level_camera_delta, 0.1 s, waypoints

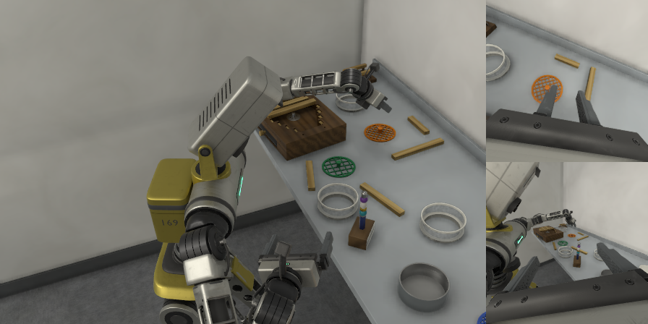R 52 830 799, 31 12 94, 93 -26 -27, 110. L 394 1009 1575, 60 72 34, 49 0 -87, 37. Base. Camera 1174, -5 61 79, 100 8 0

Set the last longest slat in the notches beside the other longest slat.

R501500500 L500500500 B491500433
